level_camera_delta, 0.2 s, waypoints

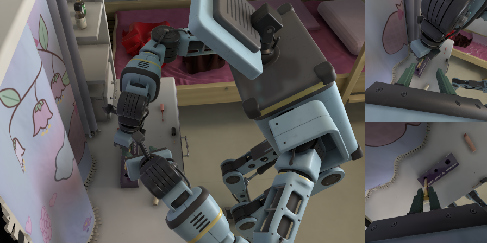R -160 885 698, -16 99 4, 35 2 94, 14. L -102 774 599, -31 57 76, 93 3 36, 54. Base. Camera 1805, 1 73 68, 100 -2 0

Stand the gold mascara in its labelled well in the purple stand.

R499510496504496502490 L499497496499499497500 B500500500
